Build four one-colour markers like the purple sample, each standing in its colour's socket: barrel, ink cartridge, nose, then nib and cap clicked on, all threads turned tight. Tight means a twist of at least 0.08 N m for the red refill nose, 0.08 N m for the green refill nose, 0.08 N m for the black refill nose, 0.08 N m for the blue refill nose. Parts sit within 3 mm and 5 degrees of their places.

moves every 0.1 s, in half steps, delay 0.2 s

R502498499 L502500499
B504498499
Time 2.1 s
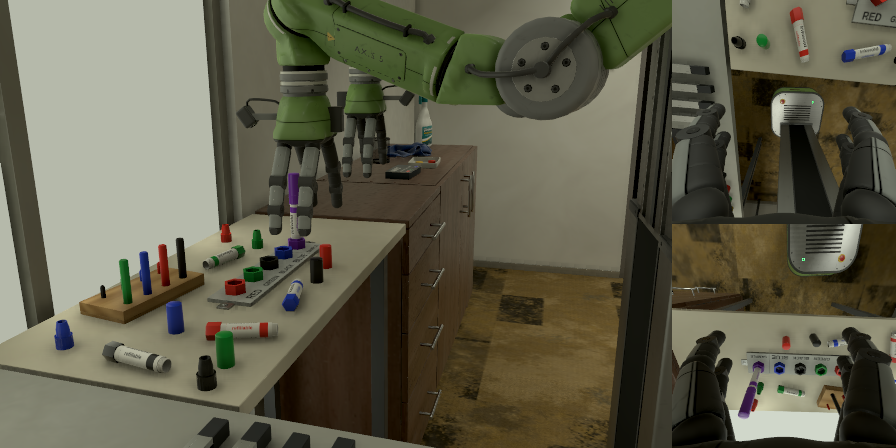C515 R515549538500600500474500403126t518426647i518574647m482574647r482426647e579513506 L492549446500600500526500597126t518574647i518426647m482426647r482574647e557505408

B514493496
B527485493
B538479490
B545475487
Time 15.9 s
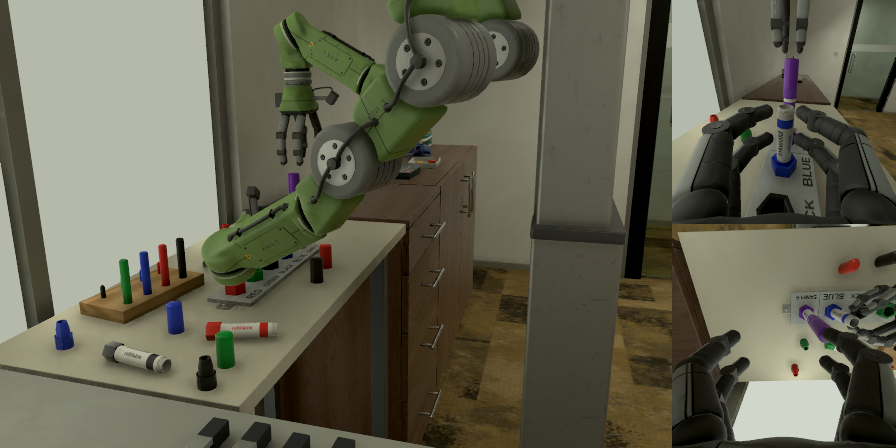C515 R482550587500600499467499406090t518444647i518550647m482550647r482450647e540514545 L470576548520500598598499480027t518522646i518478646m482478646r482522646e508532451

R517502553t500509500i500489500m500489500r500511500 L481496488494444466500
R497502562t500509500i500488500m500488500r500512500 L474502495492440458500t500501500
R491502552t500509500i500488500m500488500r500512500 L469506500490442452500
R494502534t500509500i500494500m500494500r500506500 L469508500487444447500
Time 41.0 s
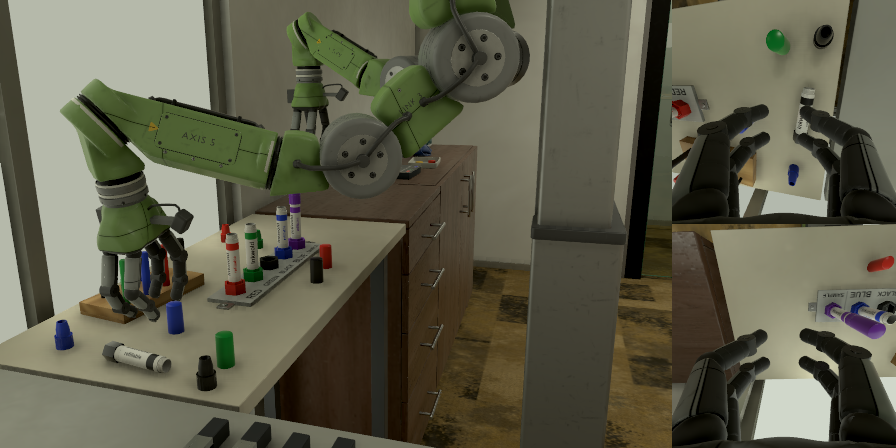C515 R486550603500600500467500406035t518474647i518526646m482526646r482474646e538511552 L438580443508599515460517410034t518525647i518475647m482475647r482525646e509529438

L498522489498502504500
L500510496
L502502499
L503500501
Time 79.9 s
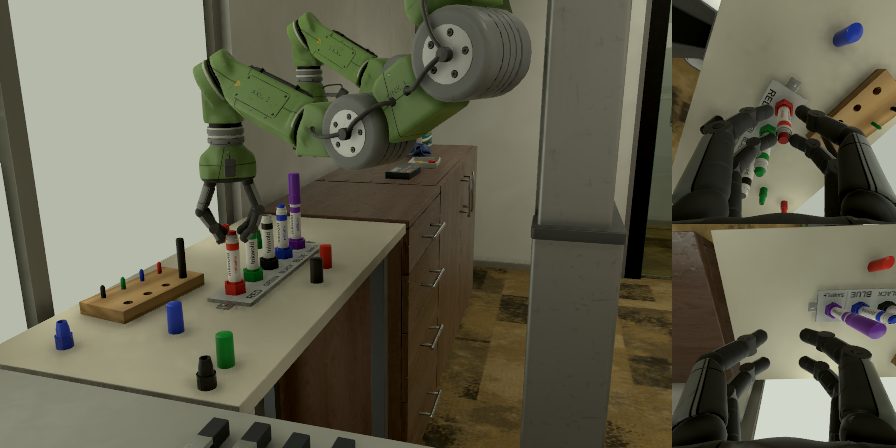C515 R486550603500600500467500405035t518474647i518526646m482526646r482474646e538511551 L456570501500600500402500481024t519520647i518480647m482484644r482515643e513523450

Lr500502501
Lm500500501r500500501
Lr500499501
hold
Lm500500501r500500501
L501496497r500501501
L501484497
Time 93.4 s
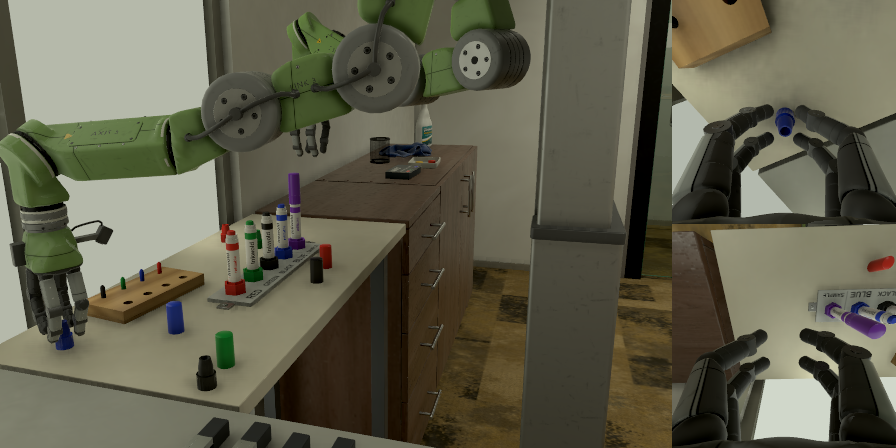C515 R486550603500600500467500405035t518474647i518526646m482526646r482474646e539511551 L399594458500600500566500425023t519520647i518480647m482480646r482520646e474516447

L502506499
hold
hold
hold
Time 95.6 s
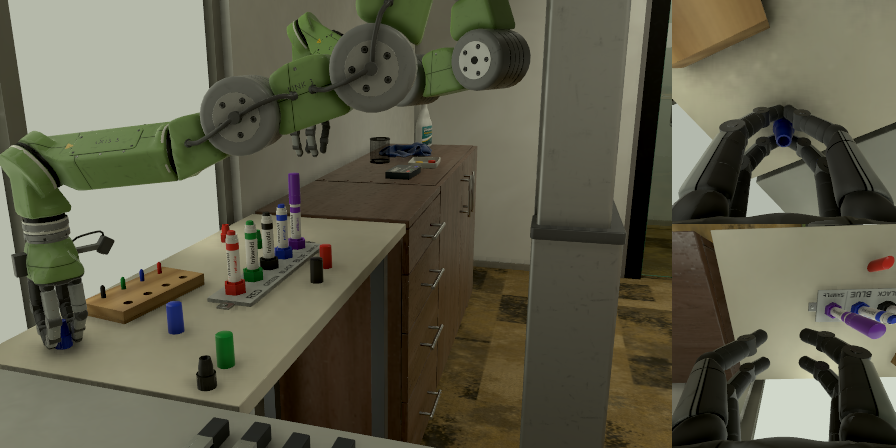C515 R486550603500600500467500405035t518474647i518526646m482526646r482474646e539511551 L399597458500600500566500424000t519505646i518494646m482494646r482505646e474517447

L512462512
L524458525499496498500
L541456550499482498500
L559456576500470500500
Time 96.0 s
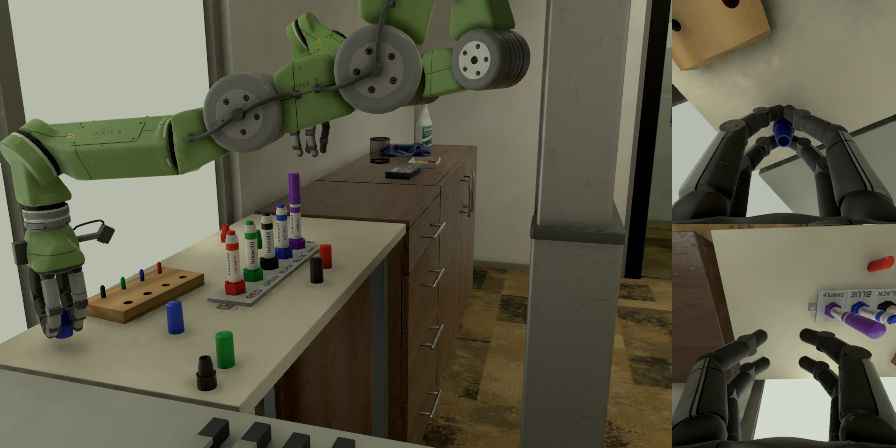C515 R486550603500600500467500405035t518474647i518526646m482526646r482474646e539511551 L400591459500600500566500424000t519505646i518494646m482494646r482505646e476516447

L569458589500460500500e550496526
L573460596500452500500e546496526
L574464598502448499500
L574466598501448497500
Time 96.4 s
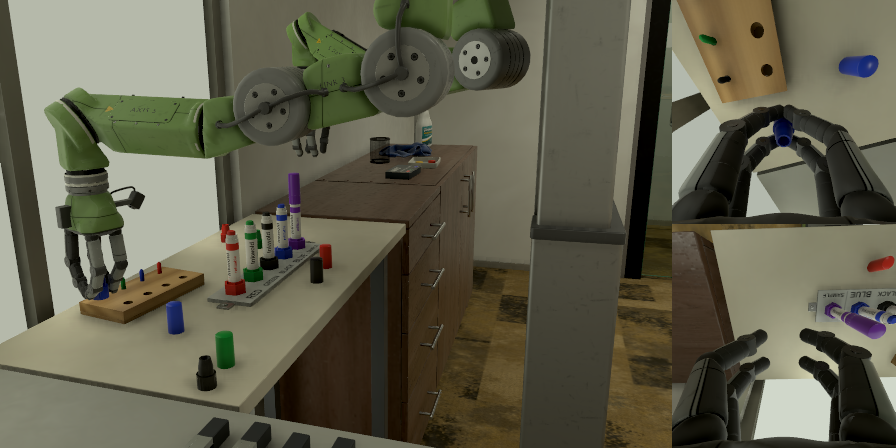C515 R486550603500600500467500405035t518474647i518526646m482526646r482474646e539511551 L411582474499600500580500439000t519505646i518494646m482494646r482505646e486515451

L574468598501448497500
L576468597502448499500
L576468597502448499500
L577466598501448497500
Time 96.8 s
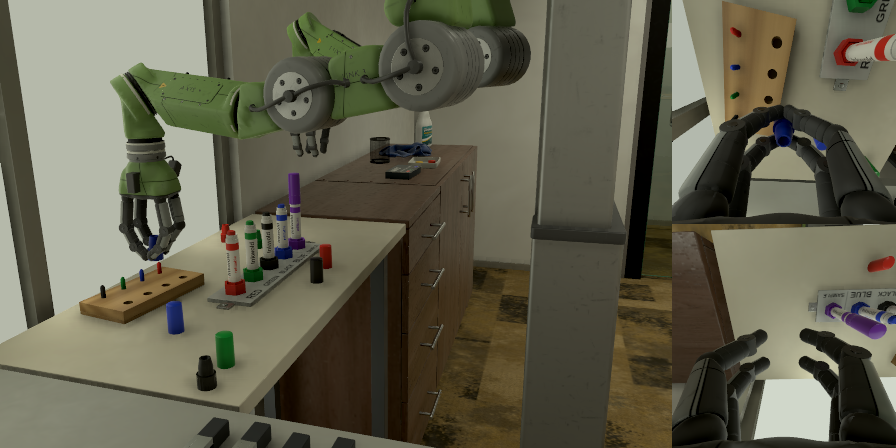C515 R486550603500600500467500405035t518474647i518526646m482526646r482474646e539510551 L427574496499600499597500475000t519505646i518494646m482494646r482505646e494511457

L576468597501448497500e514478538
L574468598502448499500e513486541
L574470598502450499500e510482545
Re497508502 L576470597502450499500e511474549
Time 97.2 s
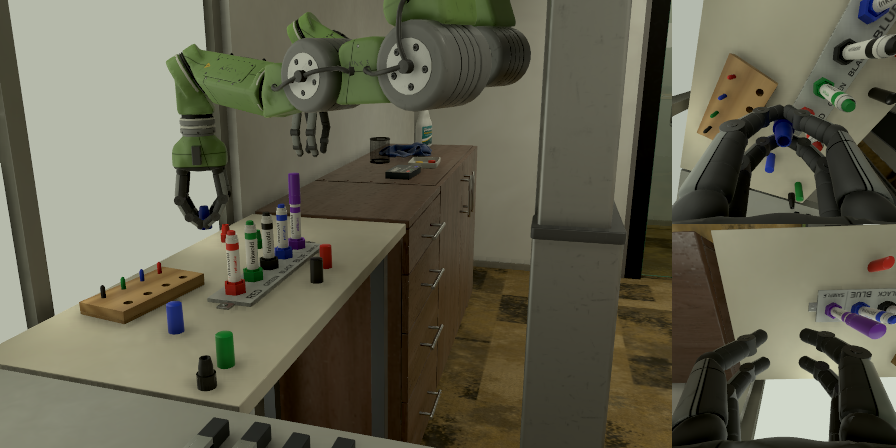C515 R486550603500600500467500405035t518474647i518526646m482526646r482474646e539510551 L444567517500600499599500514000t519505646i518494646m482494646r482505646e500506464

L575470595502448499500e510478552
L571472593502452499500e509480558
L564478581500466500500e508480553
Re498498501 L552486564502478499500e509494546
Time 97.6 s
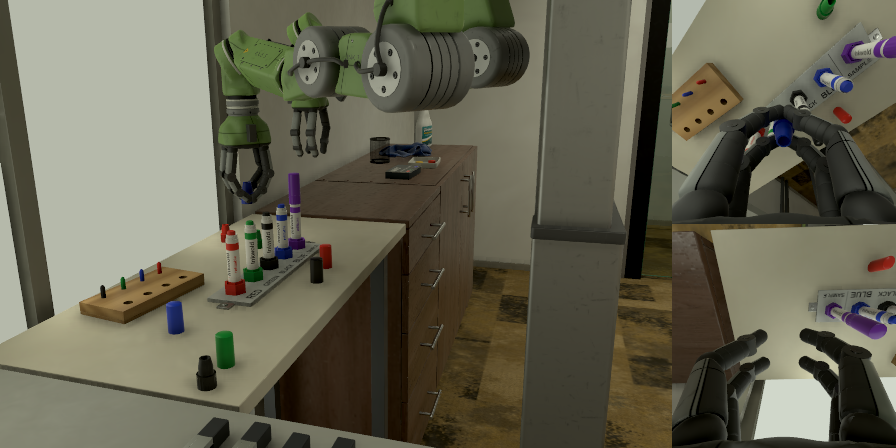C515 R486550603500600500467500405035t518474647i518526646m482526646r482474646e538512552 L460561539500600499586500550000t519505646i518494646m482494646r482505646e502501475

Re498496501 L533504541e506508529
L519520521502496499500
L509528507
L502530499
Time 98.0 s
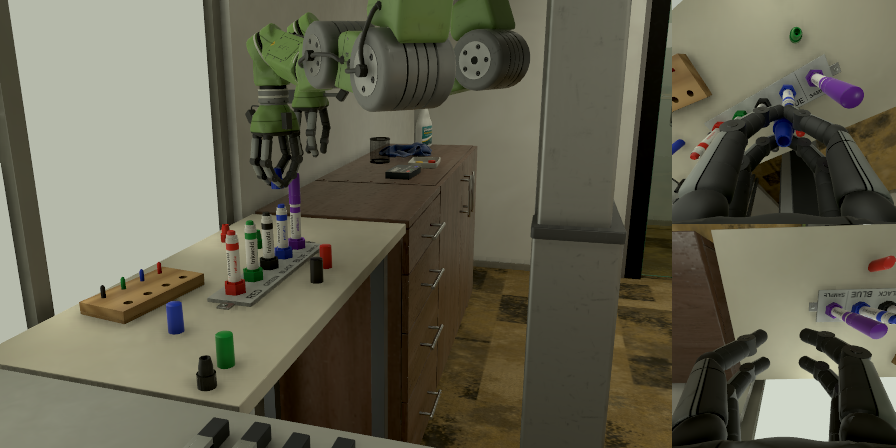C515 R486550603500600500467500406035t518474647i518526646m482526646r482474646e538511551 L471559554500600499576500565000t519505646i518494646m482494646r482505646e504499484

L501522497
L501510497
L502504496
hold
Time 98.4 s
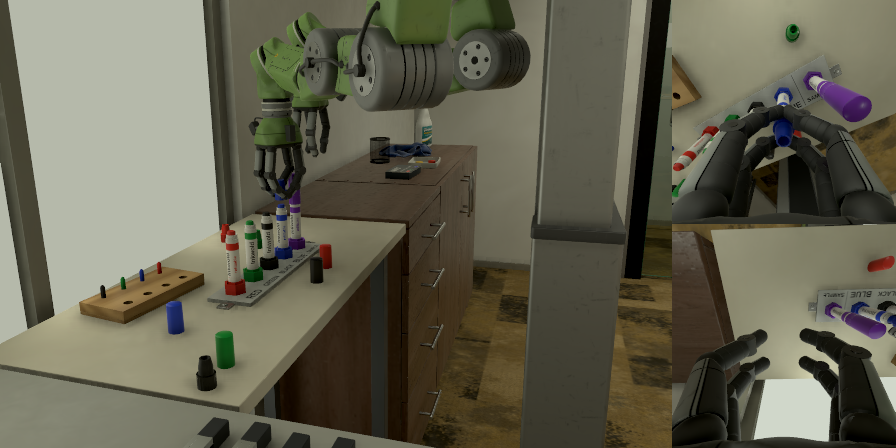C515 R486550603500600500467500405035t518474647i518526646m482526646r482474646e538511551 L472564555501600499575500566000t519505646i518494646m482494646r482505646e504502485

hold
hold
hold
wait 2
L500498496
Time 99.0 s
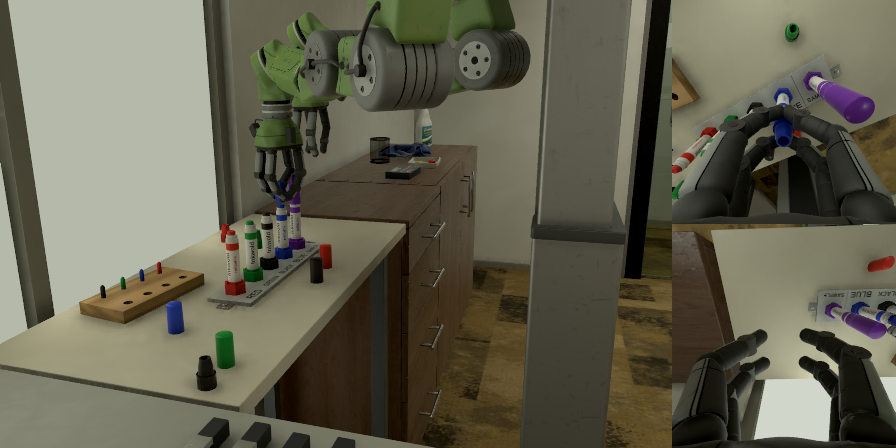C515 R486550603500600500467500405035t518474647i518526646m482526646r482474646e538511551 L472565555501600499575500566000t519505646i518494646m482494646r482505646e504502485

hold
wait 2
L502506496
L502512496503500501500
L501516497
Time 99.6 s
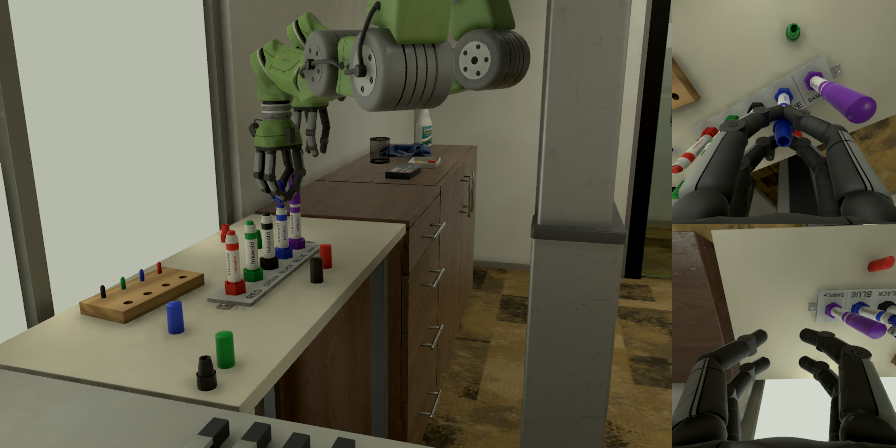C515 R486550603500600500467500405035t518474647i518526646m482526646r482474646e538511551 L472565555500600500575500566000t519505646i518494646m482494646r482505646e504502485

L501516497
L501512497
L501506497
hold
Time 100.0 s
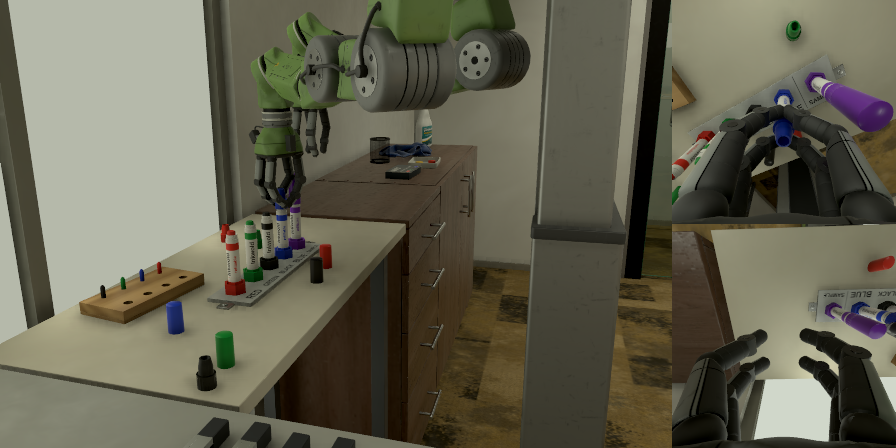C515 R486550603500600500467500405035t518474647i518526646m482526646r482474646e538511551 L472569555500600500575500566000t519505646i518494646m482494646r482505646e504504484

hold
hold
hold
hold
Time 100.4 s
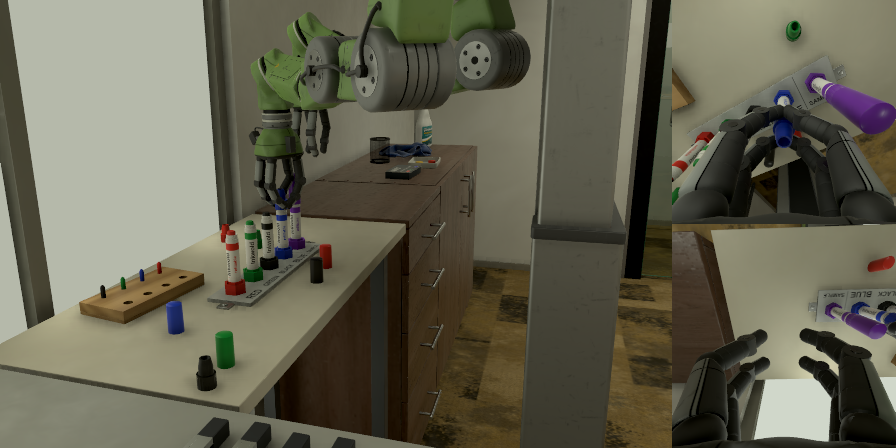C515 R486550603500600500467500405035t518474647i518526646m482526646r482474646e538511551 L472569555500600501575499566000t519505646i518494646m482494646r482505646e504504484

hold
L502500496500548500500
L502500496498596501500
L502502496498612501500
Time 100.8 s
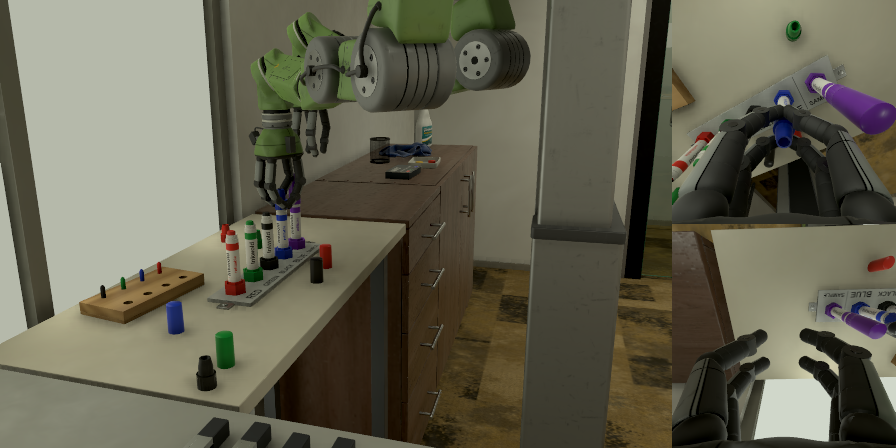C515 R486550603500600500467500405035t518474647i518526646m482526646r482474646e538511551 L472569555500600501579499562000t519505646i518494646m482494646r482505646e504504484

L501502495500614500500
L501500495500614500500
L501500495500614500500
L502500496500614500500
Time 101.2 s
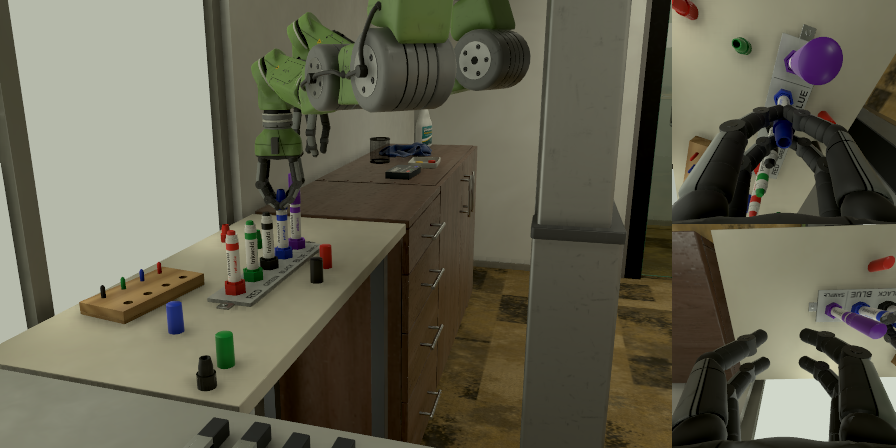C515 R486550603500600500467500405035t518474647i518526646m482526646r482474646e538511551 L472569555500600500598500482000t519505646i518494646m482494646r482505646e505507484

L500500496500614500500
L500500496500614500500
L500500496500614500500
L501500497500614500500
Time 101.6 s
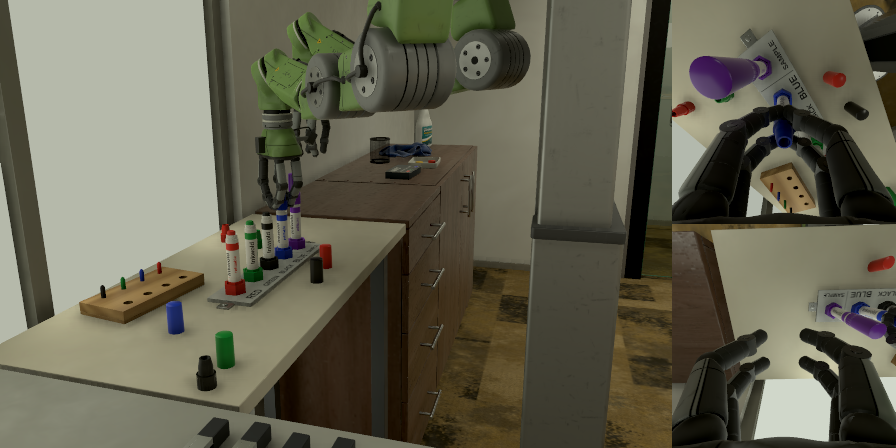C515 R486550603500600500467500405035t518474647i518526646m482526646r482474646e538511551 L472570554500600500550500414000t519505646i518494646m482494646r482505646e505510484

L499500498500614500500
L499502498500614500500
L499500498500614500500
L501500497500614500500
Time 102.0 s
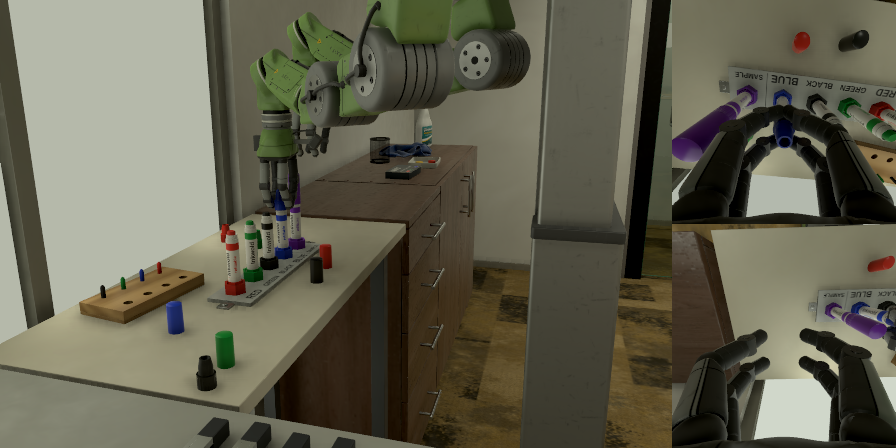C515 R486550603500600500467500405035t518474647i518526646m482526646r482474646e538511551 L472570554500600500466500406000t519505646i518494646m482494646r482505646e504513484

L501500497500614500500
L500500500500614500500
L500500500500614500500
L501500497501612502500
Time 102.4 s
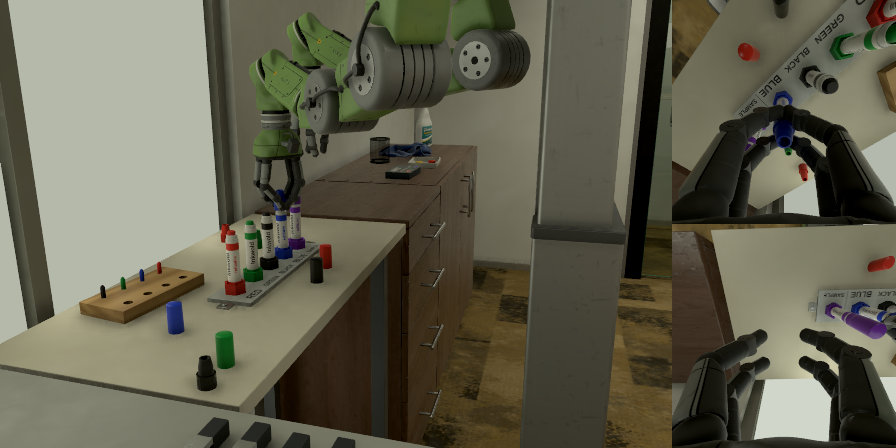C515 R486550603500600500467500405035t518474647i518526646m482526646r482474646e538511551 L472570554500600500406500465000t519505646i518494646m482494646r482505646e504516485

L502500499501612502500
L502500499500614500500
L502500499500614500500
L501500497500614500500
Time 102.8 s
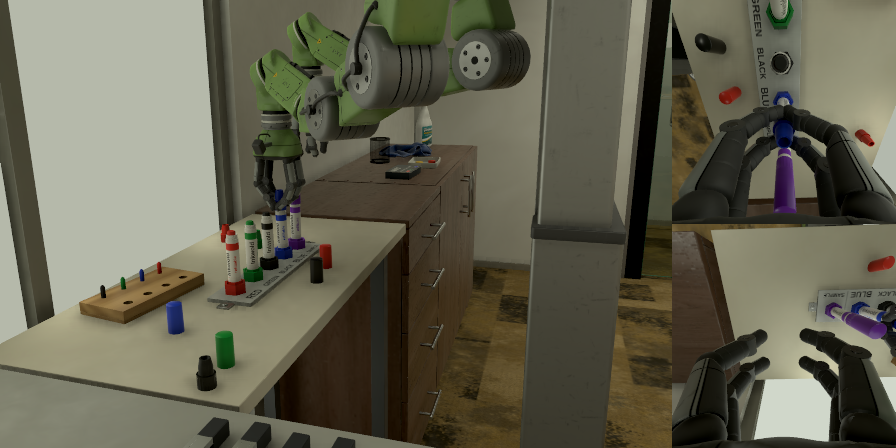C515 R486550603500600500467500405035t518474647i518526646m482526646r482474646e538511551 L472570555500600500412500548000t519505646i518494646m482494646r482505646e504518485

L503500498500614500500
L503500498500614500500
L502500496500606500500
L502500496500566500500
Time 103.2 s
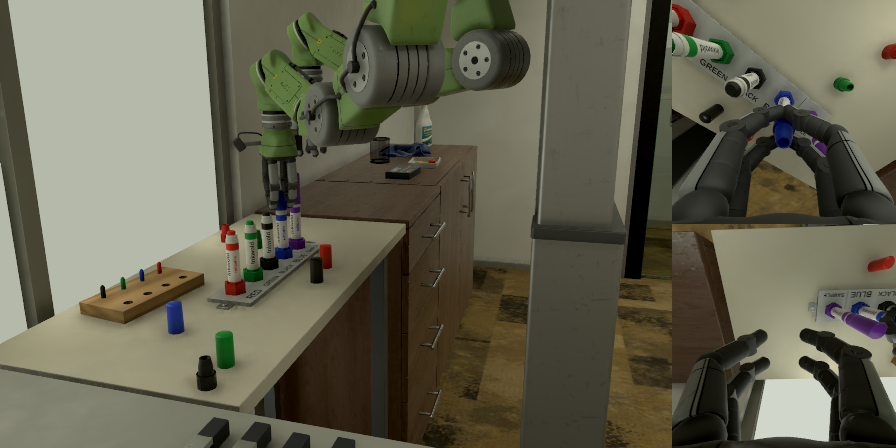C515 R486550603500600500467500405035t518474647i518526646m482526646r482474646e538511551 L472570555500600500480500598000t519505646i518494646m482494646r482505646e504521486

L501500497500522500500
hold
hold
hold
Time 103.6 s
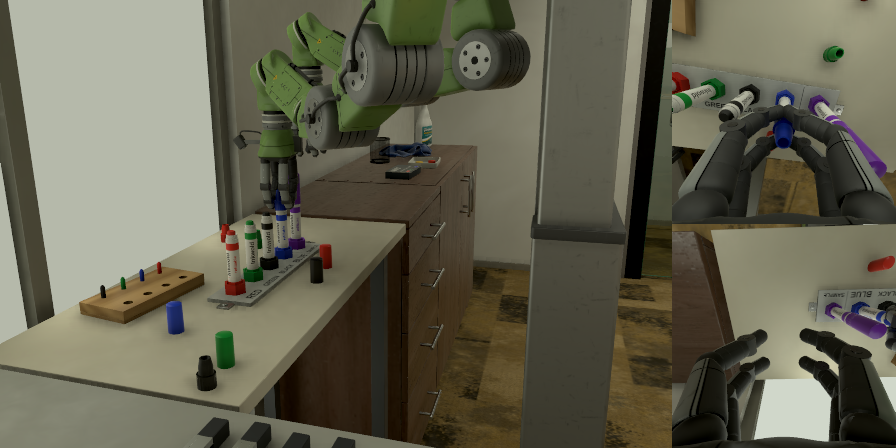C515 R486550603500600500467500405035t518474647i518526646m482526646r482474646e538511551 L472570555500600499520501598000t519505646i518494646m482495646r482505646e504522486

Lt500493496i500512494m500510495r500490495
Lt500502499i500501498m500500499r500500499
Lt500509501i500493500m500492501r500508501
Li500492501m500492501r500508501
Li500493501
hold
Li500499500
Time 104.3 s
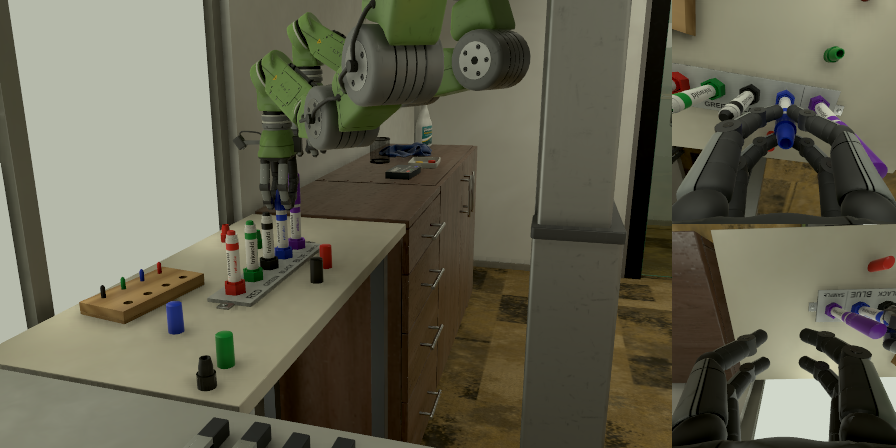C515 R486550603500600500467500405035t518474647i518526646m482526646r482474646e538511551 L472570555500600499520501598007t519512647i518489646m482489646r482511646e504522486

L503498498500492500500
L502498496500454500500
L501498495501410502500
L500498496501390502500
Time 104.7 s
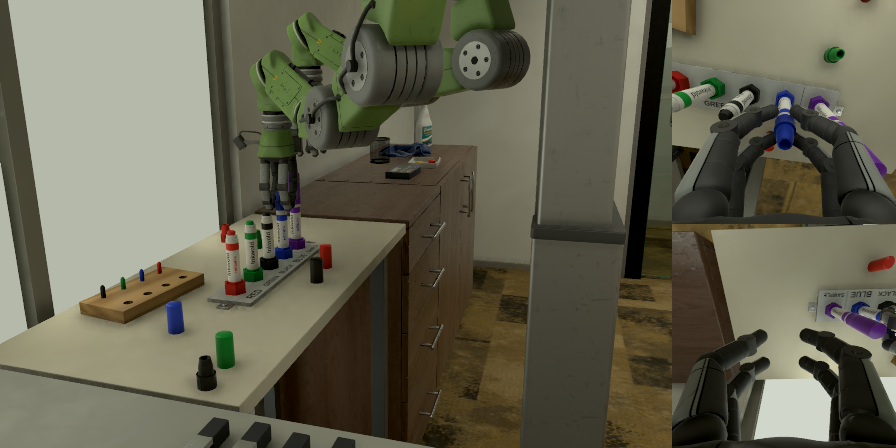C515 R486550603500600500467500405035t518474647i518526646m482526646r482474646e538511551 L472570555500600499517501599012t519514647i518486647m482486647r482514647e504522486

L501498497500388500500
L501500497500388500500
L501498497500388500500
L501498497500388500500
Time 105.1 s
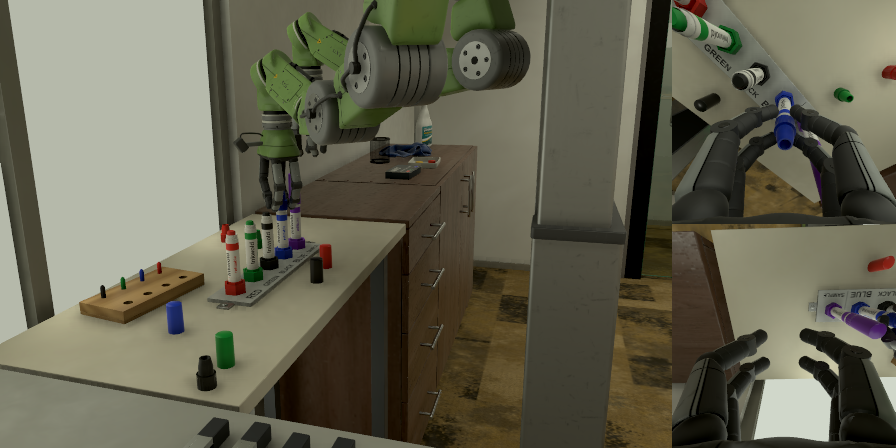C515 R486550603500600500467500405035t518474647i518526646m482526646r482474646e538511551 L472570555500600499445500583012t519514647i518486647m482486647r482514647e504519486

L502498496501386502500
L501498497501388502500
L501498497500388500500
L502498499500388500500e498490501
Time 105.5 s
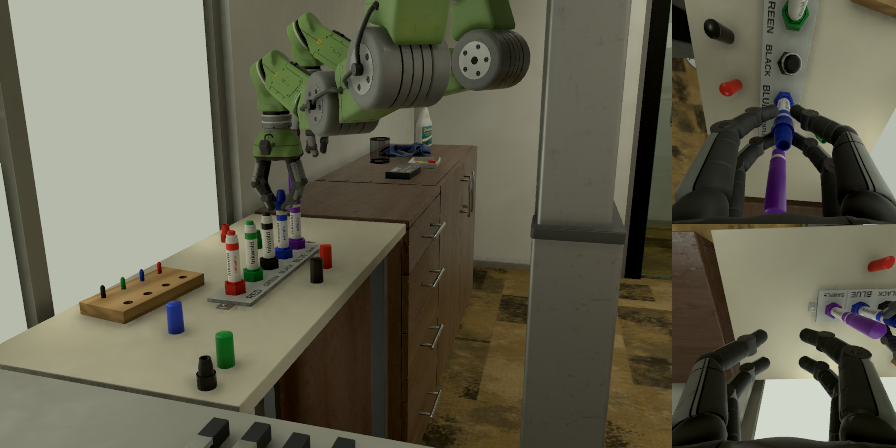C515 R486550603500600500467500405035t518474647i518526646m482526646r482474646e538511551 L472570555500600500401500512012t519514647i518486647m482486647r482514647e504516485

L502498499500388500500
L501498497500386500500
L501498497500388500500
L502500496501388502500
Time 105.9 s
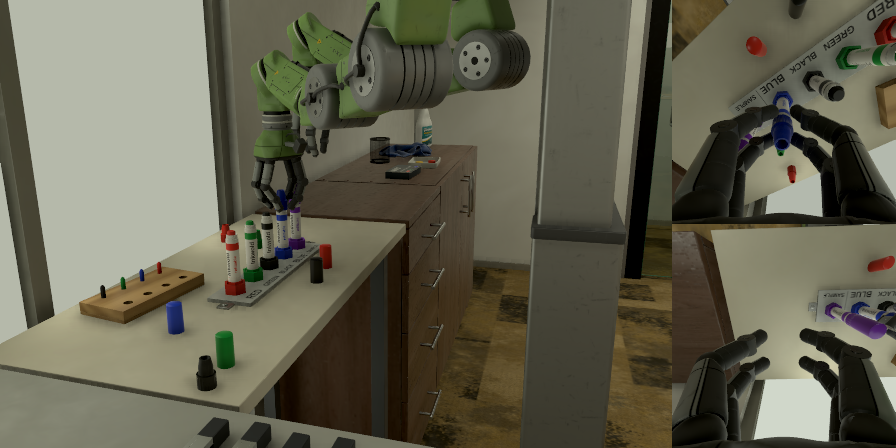C515 R486550603500600500467500405035t518474647i518526646m482526646r482474646e538511551 L472570555500600499426499433012t519514647i518486647m482486647r482514647e504514485

L502500496501388502500
L501498497502388499500
L501496497502386499500
L501498497500388500500e498488501
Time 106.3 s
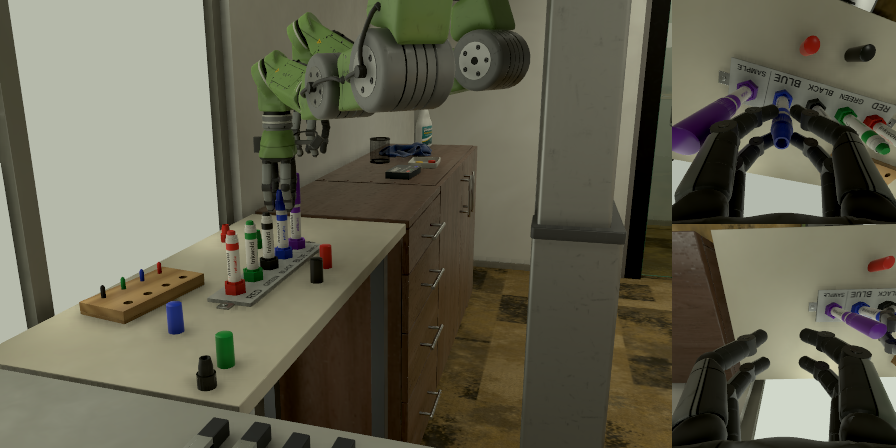C515 R486550603500600500467500405035t518474647i518526646m482526646r482474646e538511551 L472570554500600499502499400012t519514647i518486647m482486647r482514647e505510485

L502498499500388500500
L501498497500386500500
L501498497501386502500
L502500496501388502500e501492502
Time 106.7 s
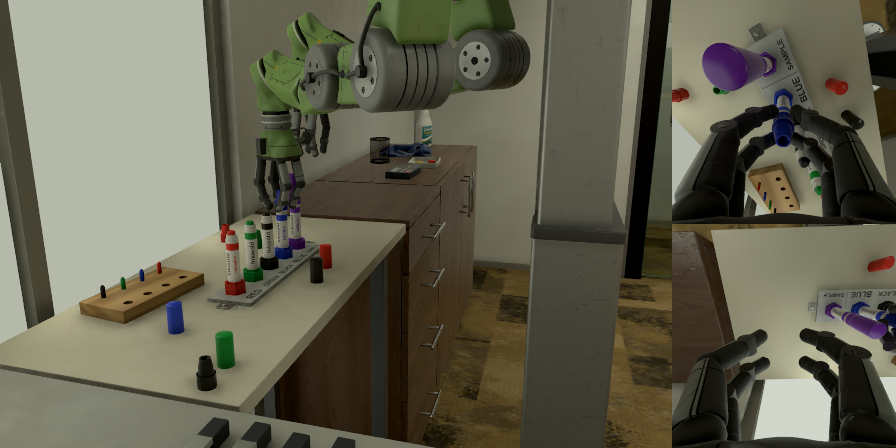C515 R486550603500600500467500405035t518474647i518526646m482526646r482474646e538511551 L472570555500600500577499436012t519514647i518486647m482486647r482514647e504506485

L502500496500396500500e499502503
L501498497500436500500
L501498497500478500500
hold
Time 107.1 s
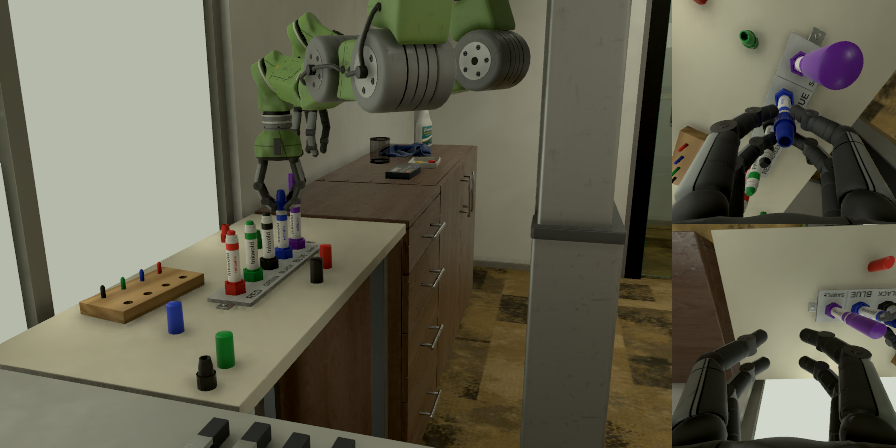C515 R486550603500600500467500405035t518474647i518526646m482526646r482474646e538511551 L472570555500600500599500515012t519514647i518486647m482486647r482514647e504504484

hold
Lt500496500i500503500m500503500r500496500
Lt500494500i500505500m500505500r500494500
Lt500494500i500505500m500505500r500494500
Lt500494500i500506500m500506500r500494500
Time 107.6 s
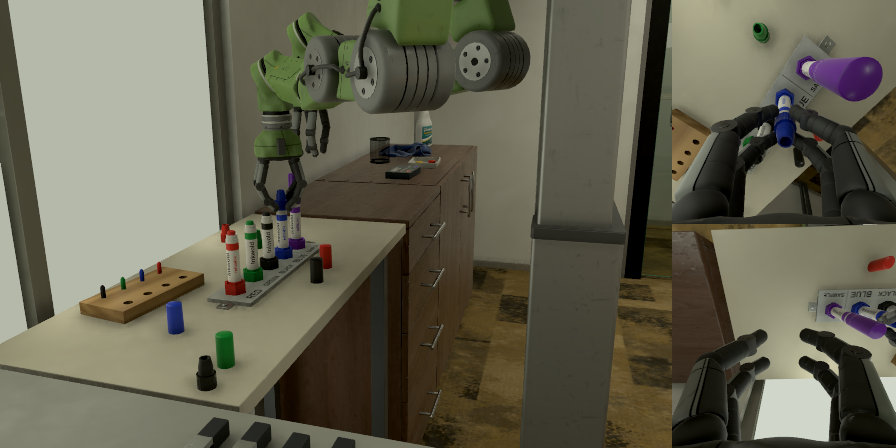C515 R486550603500600500467500405035t518474647i518526646m482526646r482474646e538511551 L472570555500600500597500524009t519512647i518487647m482487647r482512647e504504484

Li500506500m500506500r500495500
Lt500495497i500506497m500506497r500493497
L501498497500508500500t499486493i500519490m500519490r500480490
L501498497500548500500t499481489i500526485m500526485r500473484
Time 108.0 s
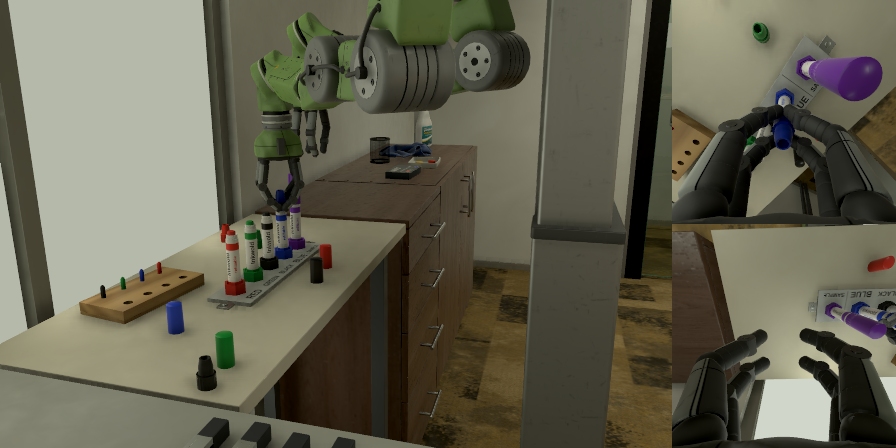C515 R486550603500600500467500405035t518474647i518526646m482526646r482474646e538511551 L472570555500600500597500524000t519506648i518492647m482493647r482507648e504504484

L502498499500590500500t500477487i500532480m500531480r500468479
L502498499500608500500t500478487
L502498496500612500500
L502498496502612499500
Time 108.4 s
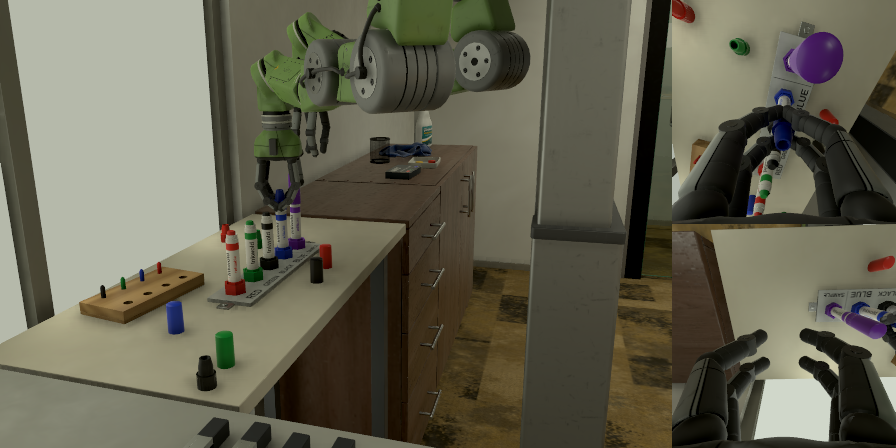C515 R486550603500600500467500405035t518474647i518526646m482526646r482474646e538511551 L472570555500600499598500478000t519503646i518494646m482495646r482505646e504505485

L501498497502612499500
L501500497500612500500m500528482
L501498497500614500500
L501498497500614500500
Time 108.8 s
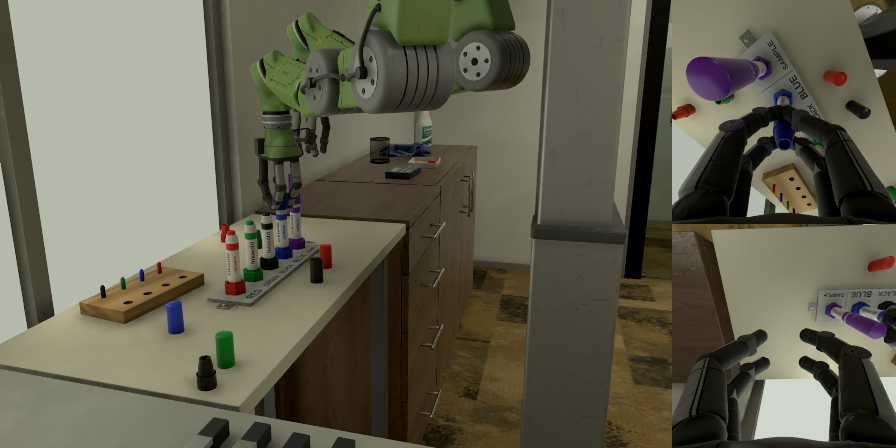C515 R486550603500600500467500405035t518474647i518526646m482526646r482474646e538511551 L472570555500600500548500412000t519503646i518494646m482496645r482504646e504509484

L501498497500612500500
L502498499500612500500
L502498499500612500500
L502500496500612500500
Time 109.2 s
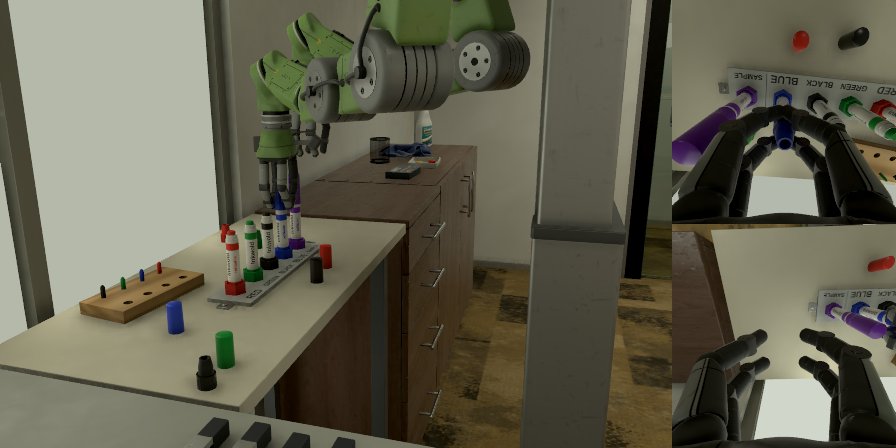C515 R486550603500600500467500405035t518474647i518526646m482526646r482474646e538511551 L472570555500600500465500406000t519503646i518494646m482497645r482504646e504512485

L502500496500614500500
L502498496500614500500
L501498497500612500500
L501498497500612500500
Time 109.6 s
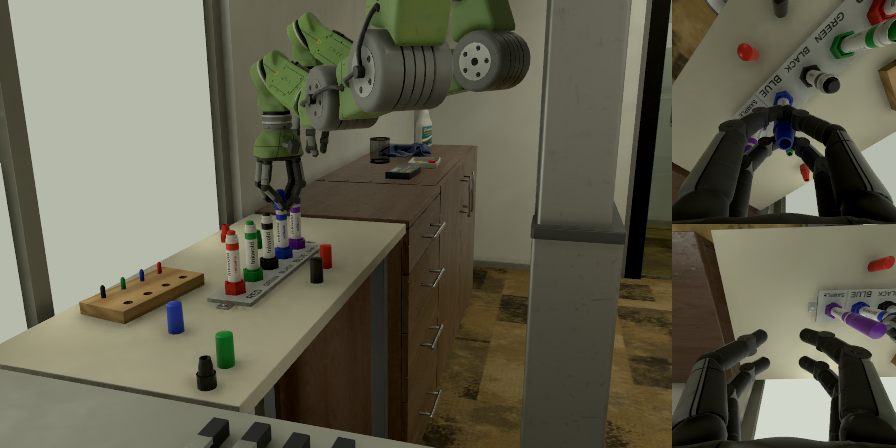C515 R486550603500600500467500405035t518474647i518526646m482526646r482474646e538511551 L472570555500600500406500466000t519503646i518494646m482497645r482504646e504515485

L501498497500612500500
L501500497500614500500
L501498497500614500500
L502498496500612500500
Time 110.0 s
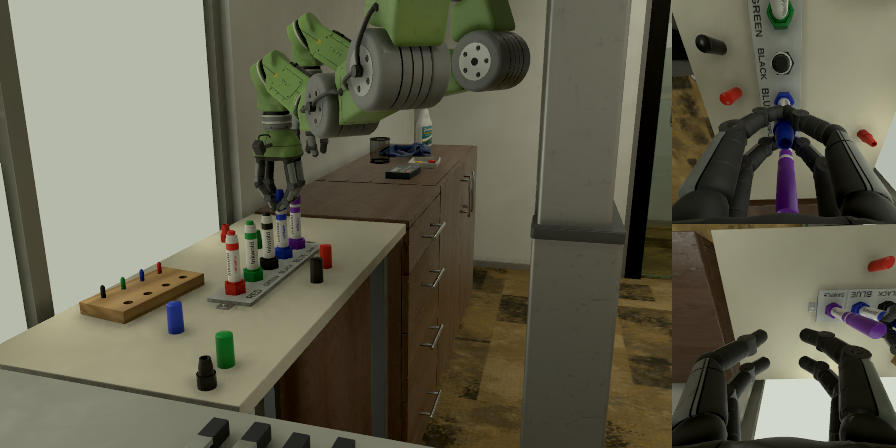C515 R486550603500600500467500405035t518474647i518526646m482526646r482474646e538511551 L472570555500600500413500549000t519503646i518494646m482498645r482505647e504517485

L502498496500612500500r500468479
L501498497500612500500
L502498499502606499500
L501498497502566499500
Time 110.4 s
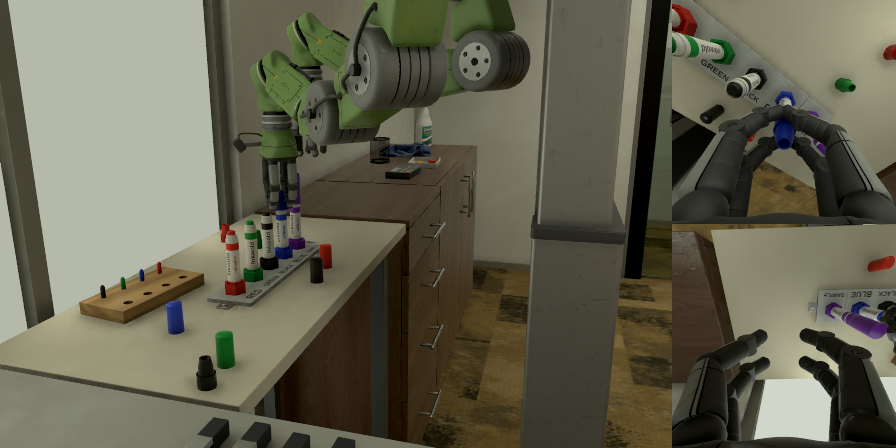C515 R486550603500600500467500405035t518474647i518526646m482526646r482474646e538511551 L472570554500600499480501598000t519503646i518494646m482497645r482506647e504520485

hold
hold
L502500496500500500500
hold
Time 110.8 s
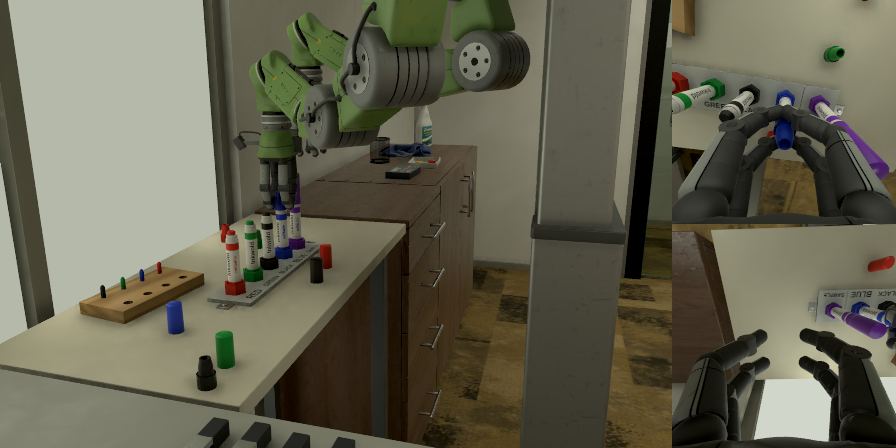C515 R486550603500600500467500405035t518474647i518526646m482526646r482474646e538511551 L472570555500600500520500598000t519503646i518494646m482497645r482506647e504521486

Li500531481
L502498499t500486492i500523487m500519489r500475485
Lt500500498i500506496m500502498r500493495
L501498497t500509500i500494500m500490501r500506499
Lt499509501i500492501m500490502r500507500
Li500493501r500506500
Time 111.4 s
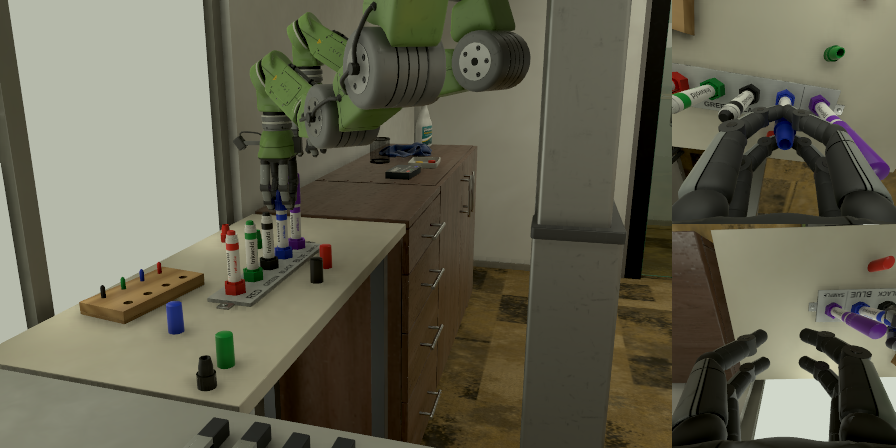C515 R486550603500600500467500405035t518474647i518526646m482526646r482474646e538511551 L472570555500600500520500598000t519505646i518494646m482496645r482507647e504521486

Lt500505501r500504500
Lm500498500r500502499
L501498497500492500500t500503500
L502498499500452500500
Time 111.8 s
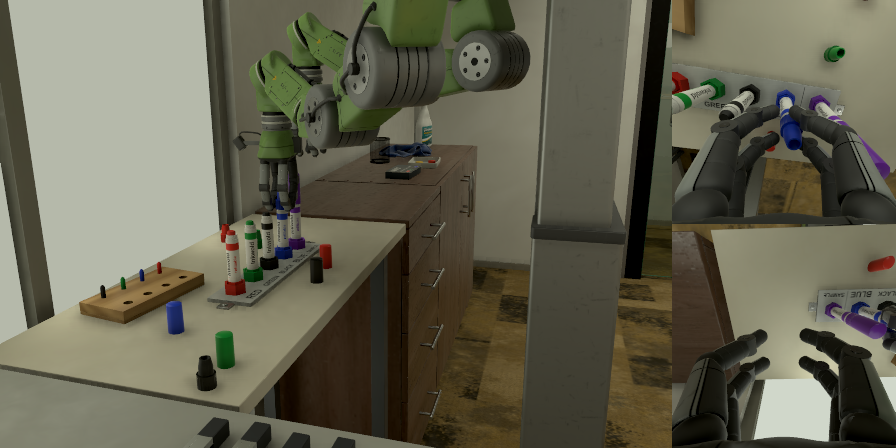C515 R486550603500600500467500405035t518474647i518526646m482526646r482474646e538511551 L472570555500600500520500598010t518513647i518487646m482487647r482514647e504521486

L502498499501410502500
L502498496501392502500
L502498496500388500500t500499500i500501500m500501500r500499500
L501500497500388500500t500494498i500508497m500508497r500493498
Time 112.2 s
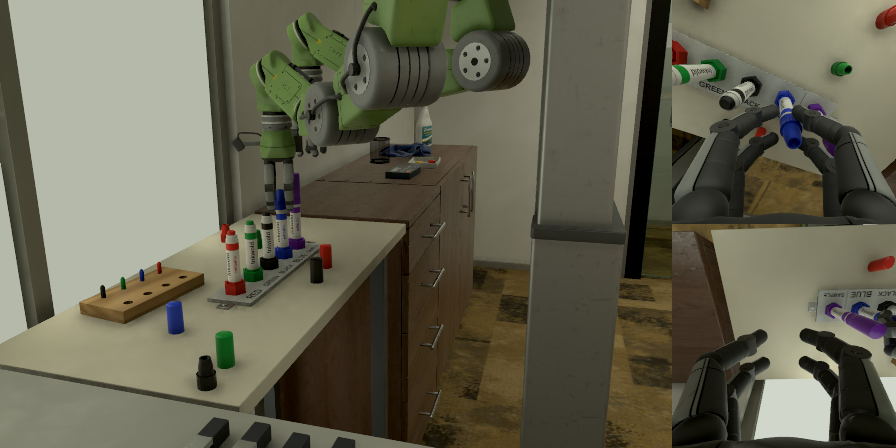C515 R486550603500600500467500405035t518474647i518526646m482526646r482474646e538511551 L472570555500600500484500599014t519516647i518486646m482486646r482515646e504520485

L501498497500388500500t500498500i500499500m500499500r500499500
L501498497500386500500i500498501m500498501r500501501
L501498497500386500500t500502501
L501498497500388500500
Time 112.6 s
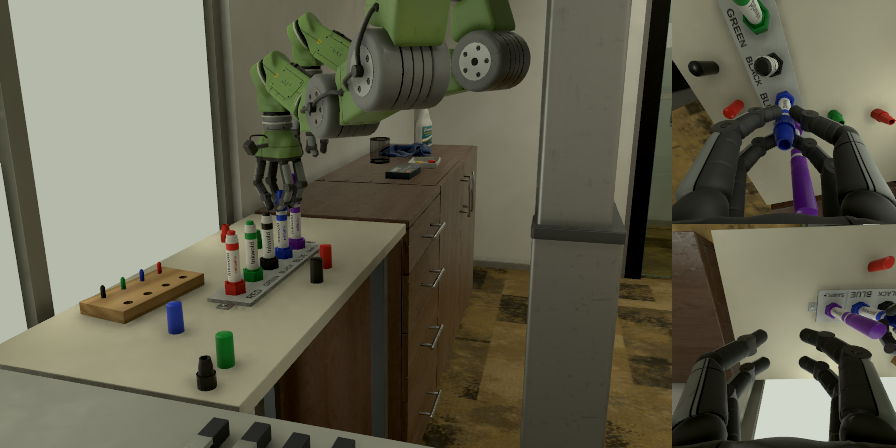C515 R486550603500600500467500405035t518474647i518526646m482526646r482474646e538511551 L472570555500600500415500553006t518512646i518490645m482490645r482511645e504517485

L501498497500388500500
L502498499500388500500
L502500496500388500500e500492500
L502500496500386500500
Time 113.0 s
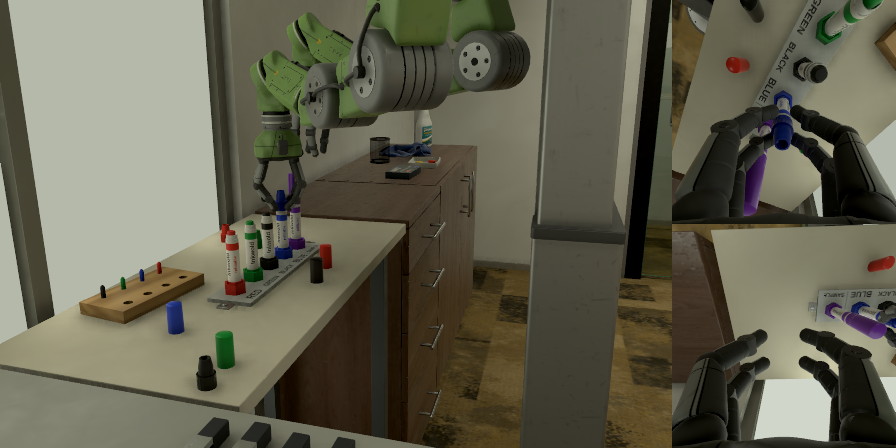C515 R486550603500600500467500405035t518474647i518526646m482526646r482474646e538511551 L472570555500600500404500470012t518514647i518486647m482486647r482514647e504513485

L501498497500386500500
L502496499501388502500
L501498497501388502500
L501498497500388500500
